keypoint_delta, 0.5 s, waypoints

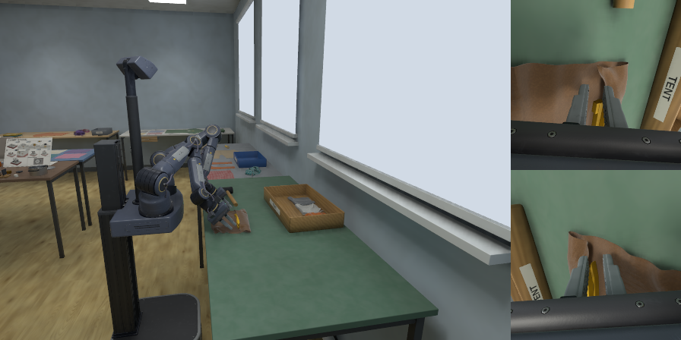R -117 652 1423, 67 73 14, -72 68 -14, 18. L -154 652 1662, 66 73 14, 72 -68 14, 17. Base. Camera 688, 0 25 97, 100 0 0

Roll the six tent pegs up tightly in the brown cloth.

R509471502473530494457524491 L507472502472530494456523491 B500500500
